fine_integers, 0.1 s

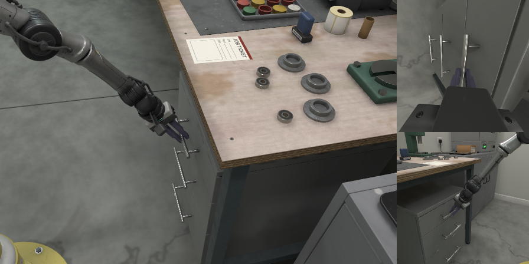R 604 180 23, 58 0 -82, 82 0 58, 12. Camera 401 -541 829, 23 65 -72, 96 -26 7
60436,18047,2316,18748,18688,5980,1159

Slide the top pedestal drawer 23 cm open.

60294,18035,2315,18740,18694,5983,32
